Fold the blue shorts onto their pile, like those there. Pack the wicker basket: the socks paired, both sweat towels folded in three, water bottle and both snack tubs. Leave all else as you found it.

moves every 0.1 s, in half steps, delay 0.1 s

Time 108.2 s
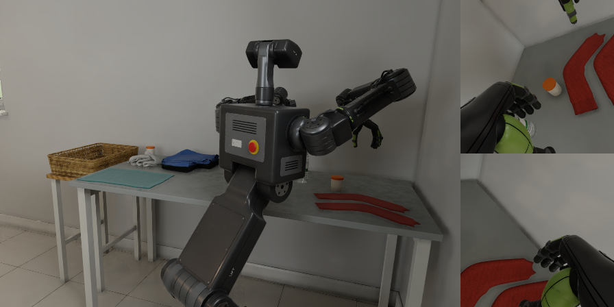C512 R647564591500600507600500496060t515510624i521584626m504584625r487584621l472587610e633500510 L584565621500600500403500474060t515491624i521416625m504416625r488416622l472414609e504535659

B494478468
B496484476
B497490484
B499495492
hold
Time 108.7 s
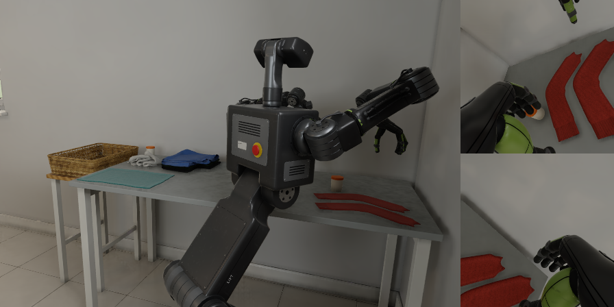C512 R656564570501600507599500486060t515510624i521584626m504584625r487584621l472587610e634500494 L596565605500600500401500483060t515491624i521416625m504416625r488416622l472414609e517535653

hold
hold
hold
hold
R504506499500502500500t500505500i500495500m500495501r500495500l500497500 L501506497t500494500i500506500m500505500r500505500l500505500
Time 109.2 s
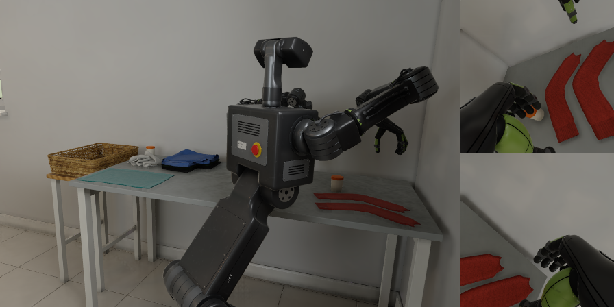C512 R656564571501600507599500486060t515510624i521584626m504584625r487584621l472587610e634500495 L596565606500600500401500483060t515491624i521416625m504416625r488416622l472414609e517535653

R509518503500506500500 L505516503500502500500
R515532508500508500500i500495500m500495500r500495500l500497499 L509530508t500494500m500505500r500505500l500505500
R520540510500512500500t500503500i500498500m500499500l500496499 L509540509500504500500t500492500i499503500m500502500l500502500
R525550513500514500500t500511499i500494499m500497499 L512550511500504500500t500501500i499500500
R528556514500516500500t500503500i500497500m500498500 L512554511502504499500t500493500i500505500m500503500
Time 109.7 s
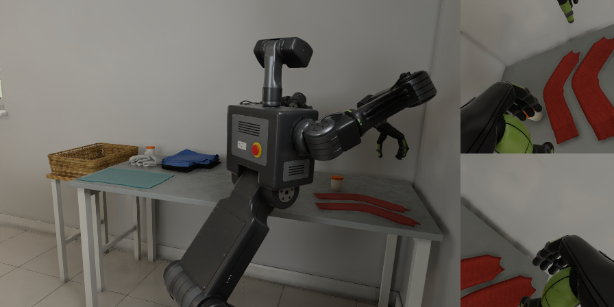C512 R660572573501600506598500479048t515515624i521578626m504579625r487579622l473581609e636506500 L598572608500600500401500486045t515482624i521423625m504422625r488421622l472420609e516540654

R527560512500518500500t500499500i500501500m500499500 L514558510502506499500t500502500i500499500m500501500
R525560513500518500500 L514558510500506500500i500499500
R523562513500516500500 L512560511500504500500m500499500
R523560513500516500500 L512560511500504500500
R523560511500518500500e505564534 L512560511500506500500
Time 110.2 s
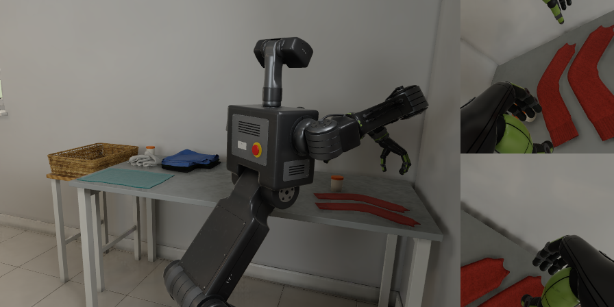C512 R667589577501600506593501464046t515517624i521578625m504578625r487578622l472580609e637517511 L602588611500600500400500490046t515484624i521423625m504423625r488421622l472420609e515548653

R523560511500518500500 L512560511502506499500
R523564511500516500500 L511560509502504499500
R521562512499516498500 L509562508500504500500e499518498
R519562513499516498500 L509562509500504500500
R519562513502514499500 L509560509
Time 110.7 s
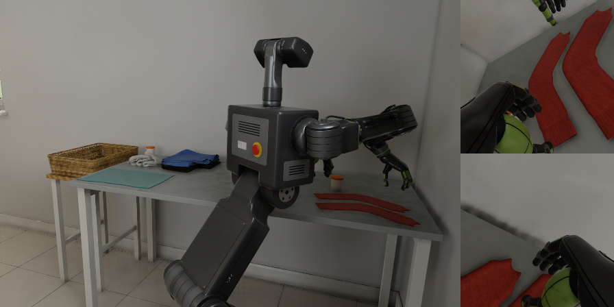C512 R673606581502600504586500449046t515516624i521578625m504578625r487578622l472580609e635533521 L605606615499600500400499495046t515484624i521422625m504423625r488421622l472420609e514554653

R518564511502510499500 L511562509
R516562509500508500500 L511562507
R508558506500506500500 L505558503
R503550501e484558516 L500552500
R499538498501502497500 L499538498
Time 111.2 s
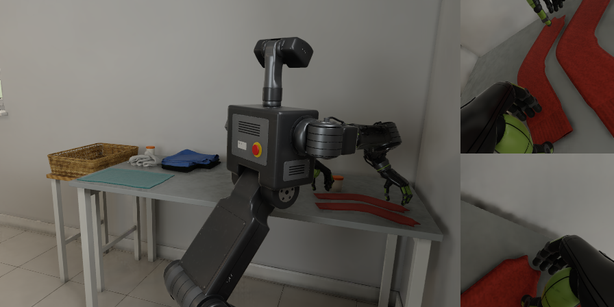C512 R677621584502600504582501443046t515516624i521578625m504578625r487578622l472580609e630545528 L607621617499600500400499495046t515484624i521422625m504422625r488421622l472420609e516560651

R500526494 L499526498
R499512496 L499512498
hold
hold
Rt500505500i500495500m500496500r500495500l500494500 L501502497t500495500i500504500m500504500r500505500l500505500
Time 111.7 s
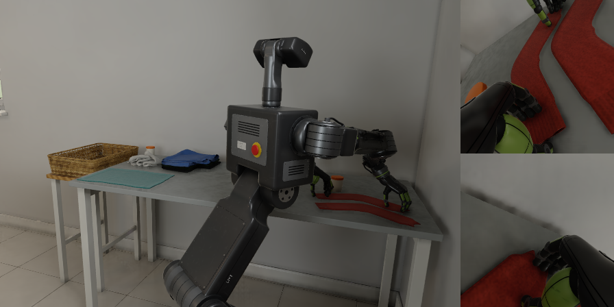C512 R677627584503600505581500442047t515516624i521578625m504577625r487578622l472580609e629551529 L607627617500600500400500495046t515484624i521423625m504423625r488422622l472420609e516563650

R496506499e496516501 L504502499
Ri500495500m500495500r500495500l500494500e497518503 L506502498i500504500m500504500r500505500l500505500
R495506497t500504500i500495500m500496500r500495500l500494500 L506502498t500496500i500504500m500504500r500506500l500505500
Rt501504500i500495500m500496500r500495500l500494500e498512501 L506502498i500503500m500504500l500505500
R495506497t500504500i500495500m500496500r500495500l500495500 L506502498t500497500i500503500m500504500r500506500l500505500
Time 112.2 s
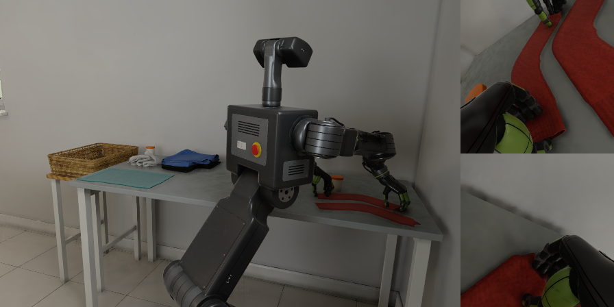C512 R676627585503600505581500442037t515519624i521571625m504572625r487571622l472571609e629553529 L609627617500600500400501495035t515478624i521428625m504429625r488429622l472427609e517563650

R495506497498500501500t500505500i500495500m500496500r500495500l500495500 L506502498t500496500i500503501m500504501r500506500l500505500
Ri500495500m500496501r500495500l500495500e495516504 L506502498t500496500m500503501r500506500l501505500
R496506499t500505500i500495500m500496501r500495500l500495500 L506502498t500496500i501503501m500504501r500506500l501506500
R497506497t500505500i500494500m500496500r500495500l500495500 L506504498t500496500i501504500m500504500r500506500l500505500
R495506497t500506500i500494500m500495500r500495500l500496500e497514503 L506504498t500496500i500504500m500504500r500506500l500505500
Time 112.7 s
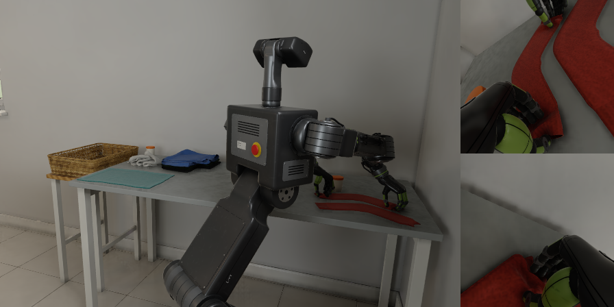C512 R676627585503600505581500442026t515523625i521564626m504565625r487563622l472563609e629555529 L611627617500600500400500495022t515473624i521436625m504436625r488438622l473436609e519563650

R495506497t500506500i500494500m500495500r500495500l500495500e497518497 L506504498t500496500i500503500m500504500r500506500l500505500
Rt500507500i500494500m500496500r500495500l500495500e497516497 L506504498t500495500i500503501m500504501r500506500l500505500
R497508497t500507500i500494500m500495500r500495500l500495500 L506504498t500495500i500502501m500504501r500506500l500505500
R497508497t500507499i500493499m500496500r500495500l501495500 L506504498t500495500i500503501m500504501r500506499l500505500
R497508497t500502499i500493499m500495500r500495500l501495500 L506504498t500495500i500503501m500504501r500506499l500506500
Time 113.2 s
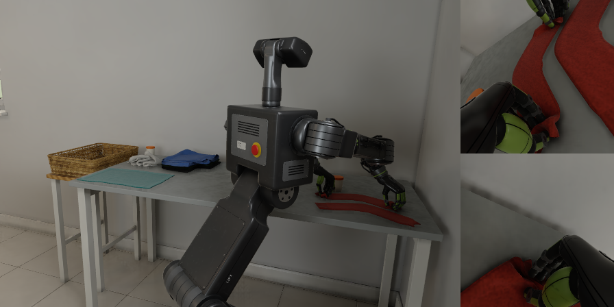C512 R675627586503600505582501442013t515529625i521555626m504558625r487555622l472556609e628557528 L613627617500600500400500495008t515467624i521444625m504444625r488448622l472443609e521563649

R497508497i500494499m500495500r500494500l500495500e494516502 L506504498t500495500i500503501m500504501l500506500
Ri500495499m500496500r500494500l500496500e495518497 L506504498t500494500i500504500m500505500l500505500
Rm500496500 Lt500494500i500504500m500505500
R497506497m500496500 Lt500495499i500504499m500504500
Rm500496501 Lt500488497m500502499
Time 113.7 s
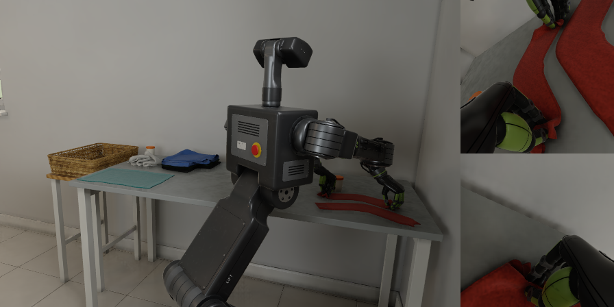C512 R675627586503600505582500442004t515530624i521548625m504550625r487548622l472549609e628559528 L614627617500600500400500495000t515465626i521449626m504451626r488453621l472451609e522564649

Rt500502500m500501500 Lt502471488i499513494m500507496
Rt501517496i499492497m500498499 Lt505458478i498521490m501510494
Rt503532488i498484492m500495496 Lt506454474i498524488m501512493
Rt505541479i497478488m501490494
hold
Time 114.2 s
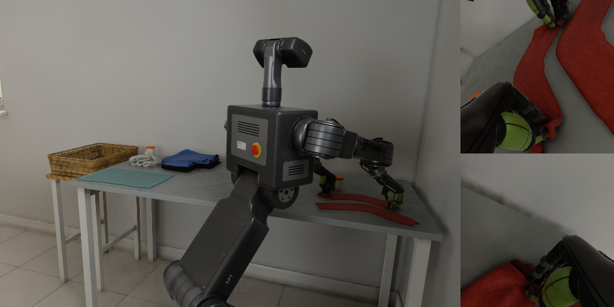C512 R674627586503600505582500442000t515533624i521548625m504549624r487547622l472549609e628559528 L614627617500600500400500495000t516463625i521449626m506451625r488453621l472451609e522564649

Rt505540479m502490495
R499502496t505540479m503490495 L499502498
R499496496t505541479m503489495 L499496498
R501486496 L499486498
R499472496m503489494 L497474497
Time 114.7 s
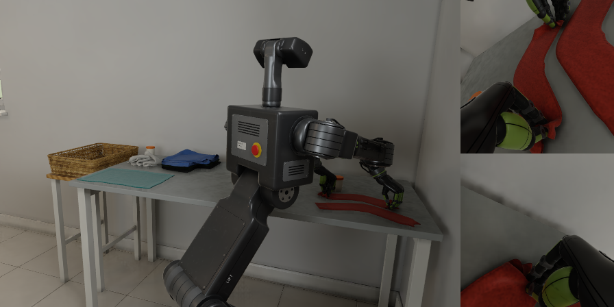C512 R675626586503600504582500442000t515534624i521549625m503547625r487547622l472549609e629558528 L615626617500600500400500495000t516462625i521448626m506451625r488453621l472451609e522563649

R497462497t505541478m502488494 L497462497
R497456497 L497456497e500476506
R499454496 L499452496
R501454496t505542478 L499454498
R500456494 L501456496
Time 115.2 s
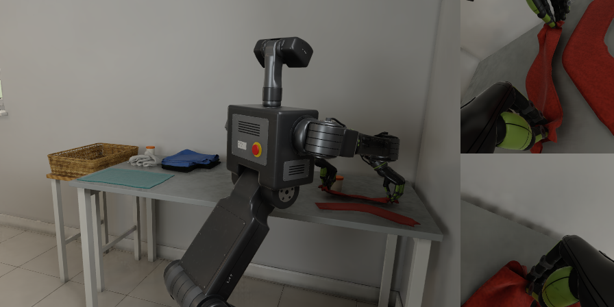C512 R674617586503600504582500442000t516534624i521549625m504547625r487547622l472549609e631553526 L614616617500600500400500495000t516462625i521448626m506451625r488453621l472451609e522559651

R497456492 L500456494
R497456491 L501456489
R497456486 L500456487
R499456484 L499456485
R498456482 L501456483
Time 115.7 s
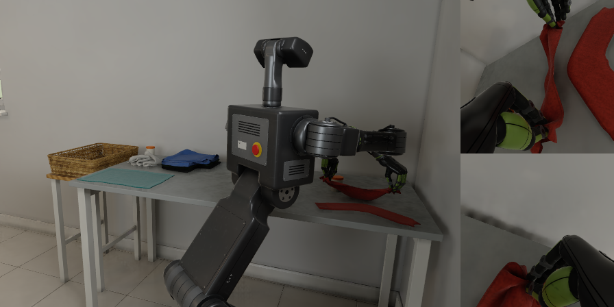C512 R674605584503600504582500442000t516534624i521549625m504548626r487547622l472549609e635546521 L614604615500600500400500495000t516462625i521448626m506451625r488453621l472451609e523554651

R498460482 L501460483
R498464482 L501464485
R499470484 L500470487e509484501
R497478486 L500478487e505486503
R499486490 L499486492
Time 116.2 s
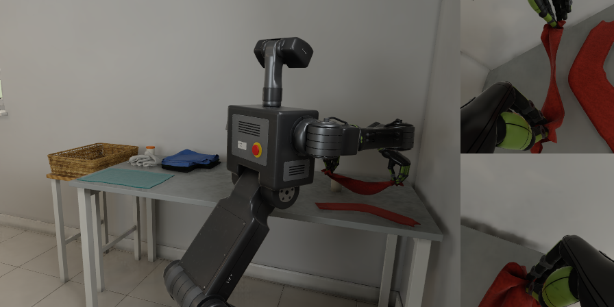C512 R674597580503600504582500442000t516534624i521549625m504548626r487547622l472549609e637542517 L615596612500600500400500495000t516462625i521448626m506451625r488453621l472451609e524551652

hold
hold
hold
hold
hold
hold
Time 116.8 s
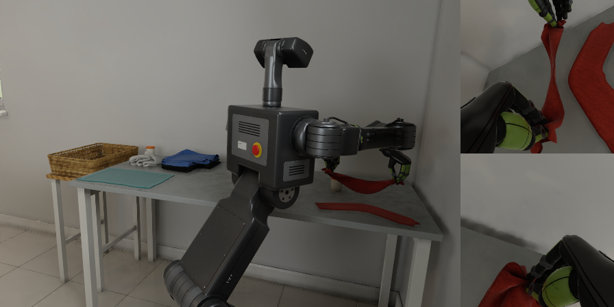C512 R674596580503600504582500442000t516534624i521549625m504548626r487547622l472549609e638541516 L615595612500600500400500495000t516462625i521448626m506451625r488453621l472451609e525549652

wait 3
R499504496 L501504496
R497510497 L503512495
R496520493 L504520492
R495524491 L505526490
R496528487 L503528484
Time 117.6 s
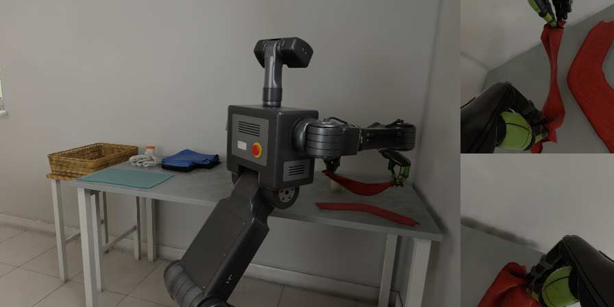C512 R674598579503600504582500442000t516534624i521549625m504548626r487547622l472549609e638542516 L615598611500600500400500495000t516462625i521448626m506451625r488453621l472451609e526551651

R494528481 L500528481
R491526473 L496526474
R489524468 L492524469
R490522463 L491522465
R489520460 L490522463
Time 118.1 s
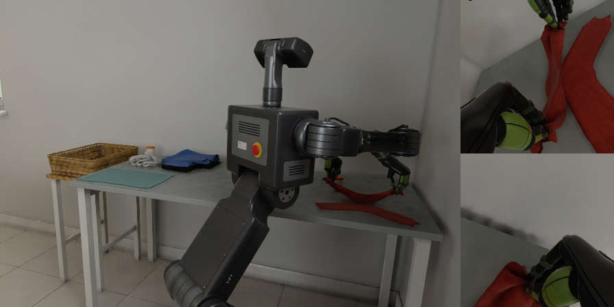C512 R671606573503600504582500442000t516534624i521549625m504548626r487547622l472549609e641546509 L615606605500600500400500495000t516462625i521448626m506451625r488453621l472451609e528556650

R489520460 L489520461
R487522462 L488520464
R488524464 L489522466
R489524466 L489524468
R491524467 L489526468
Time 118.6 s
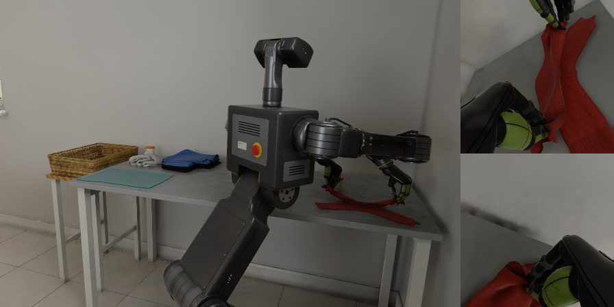C512 R669613563503600504581500442000t516534624i521549625m504547626r487547622l472549609e643549500 L612613596500600500400500495000t516462625i521448626m506451625r488453621l472451609e531562647

R492526469 L490526470
R490528470e501524472 L491526472
R488528470e501522477 L491526472
R491524473 L490524476
R493520479 L492522477
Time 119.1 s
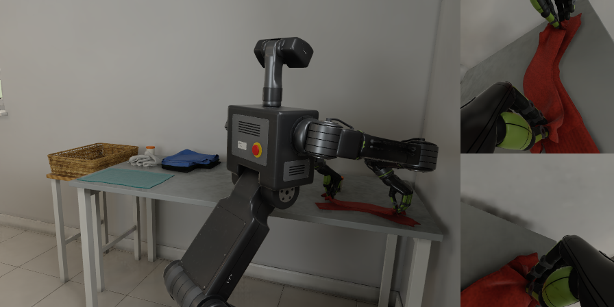C512 R666621555502600504582500442000t516534624i521549625m504547626r487547622l472549609e644554493 L610620589500600500400500495000t516462625i521448626m506451625r488453621l472451609e534567645

R494516483 L494516483e507508496
R496512487 L494510489
L496504495
hold
L499498498
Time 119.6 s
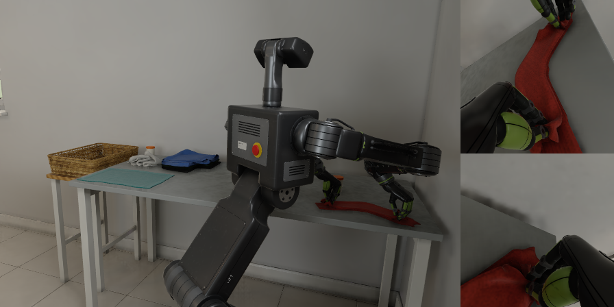C512 R665624552502600504581500442000t516534624i521549625m504547626r487547622l472549609e644555491 L609624586500600500400500495000t516462625i521448626m506451625r488453621l472451609e535569644

hold
hold
hold
R498498501
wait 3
Rt505541479 L497498499
R499496498t504536483i497481491m501492495r500503501l499503501 L493498498t504462480i498519491m499508495r499497501l499497500
R501496497t501515494i499501498m500509499r499515502l497512502 L491496499t501486493i500497500m499492500r499487502l498486502
R503494495t499489500i500522501m500523500r499524502l499523501 L489496499t499513499i500482501m498479501r499478501l499474501
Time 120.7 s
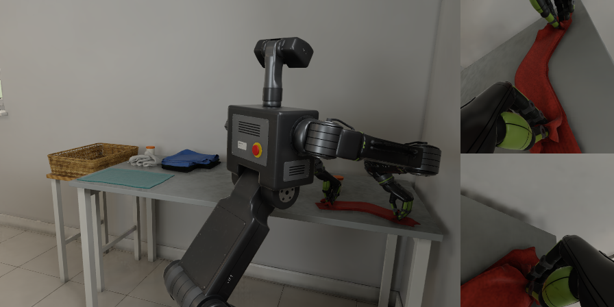C512 R666624552502600504581500442000t516535624i522550626m504550625r487552623l471553610e644555491 L608623585500600500400500495000t516460625i522446626m505449625r487448622l471447610e534569644

R503494495t499480500i500526500m500524500r500522500l501524500 L489494499t499524500i499478500m499475501r500477500l502474499
R503494495t500474501i499522499m500518499r502513498 L487494498t499530501i499480499m499480500r501485499
R503496497t500487500i499512499m500511499r501508498l502509499 L487496498t499515500i500488498m500489499r501490499l502492499
R503496497t500497500i500504500m500506500r501506499l501505499 L489496499i500495499r501494499
R503494497 L489496499t500499500i500499500m500499500l500499500
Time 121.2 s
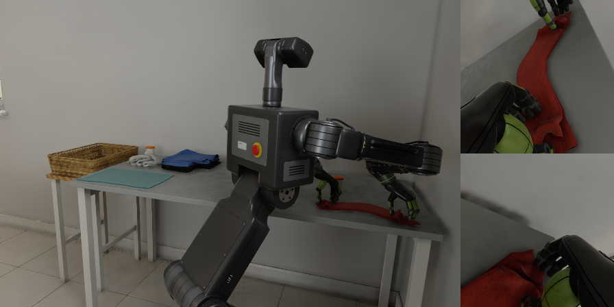C512 R667623552502600504581500442048t515515624i521578625m504577625r487576622l473579610e644554490 L605623585500600500400500495048t515485624i521422625m504422625r488423622l473420610e532569645

R503494495r500502500 L489494499
R503494495 L489494497
L489494497
R501496497 L489496499
R501496497
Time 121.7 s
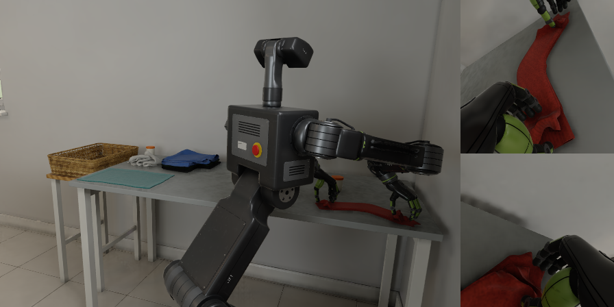C512 R668622551502600504582500442047t515516624i521578626m504578625r488578622l473580609e644554490 L603622585500600500400500495047t515484624i521422626m504422625r488422621l473420609e531569645

L497498499
R499498498
hold
R497496499 L499496498t500506500i500494500m500494500r500495500l500494500
R497486497502498499500 L500486500500502500500t500511500i500489500m500489500r500489500l500491500
R494472496502496499500 L500472500500504500500m500490500
R491454492500492500500 L503454501500506500500
